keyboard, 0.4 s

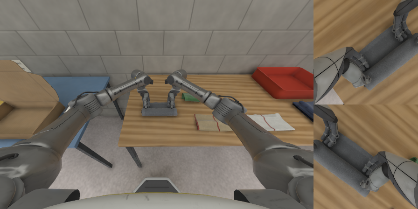R 104 602 506, -7 68 -73, -12 72 68, 28, tips 15 29 134, 25 73 135, 6 72 135, -12 71 131. L -76 604 505, 7 68 -73, -13 -72 -68, 28, tips 15 -28 134, 25 -73 135, 7 -72 135, -12 -71 132. Base. Head 0 49. Camera 644, 0 75 66, 100 0 0

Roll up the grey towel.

R> r3 w4 i3 e1 x2 thumb 0 1 0 middle 0 -1 0 L> r3 w5 i3 q1 x1 thumb 0 -1 0 index 0 1 0
